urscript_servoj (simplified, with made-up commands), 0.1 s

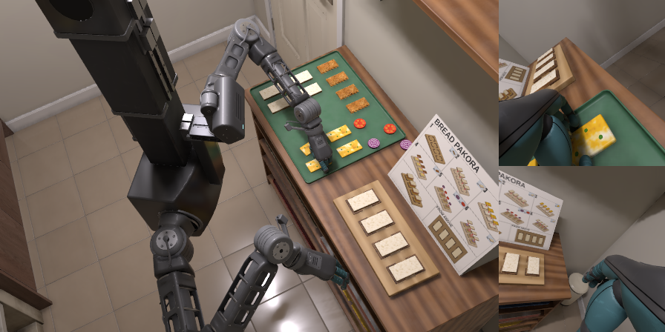R joints 90 68 -58 128 -102 96 -124, 451 -252 1134, 0 0 -100, 100 0 0, 96, tips 15 -12 123, 21 106 124, 4 106 125, -13 107 122. L joints 73 91 -102 131 81 -33 -17, 363 280 806, -1 1 -100, -59 81 1, 29, tips 16 -16 107, 16 -77 108, 6 -44 74, -10 -40 66. Torso joints 282. Base. Camera 541 -691 2404, -23 49 -84, 97 21 -14
right: servoj([1.5766, 1.1830, -1.0157, 2.2308, -1.7807, 1.6723, -2.1702])
right: rq_move(0)
right: set_thumb([0.015, -0.012, 0.123])
right: set_index([0.021, 0.106, 0.124])
right: set_middle([0.004, 0.106, 0.125])
right: set_ring([-0.013, 0.107, 0.122])
left: servoj([1.2821, 1.5871, -1.7873, 2.2839, 1.4203, -0.5753, -0.3041])
left: rq_move(178)
left: set_thumb([0.016, -0.016, 0.107])
left: set_index([0.016, -0.077, 0.108])
left: set_middle([0.006, -0.044, 0.074])
left: set_ring([-0.010, -0.040, 0.066])
set_torso([0.282])
set_base([0.000, 0.000, 0.0000])

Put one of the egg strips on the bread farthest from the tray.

left: servoj([1.2726, 1.5793, -1.7932, 2.2776, 1.4057, -0.5624, -0.2972])
left: rq_move(186)
left: set_thumb([0.016, -0.019, 0.107])
left: set_index([0.016, -0.075, 0.108])
left: set_middle([0.006, -0.044, 0.073])
left: set_ring([-0.010, -0.040, 0.065])
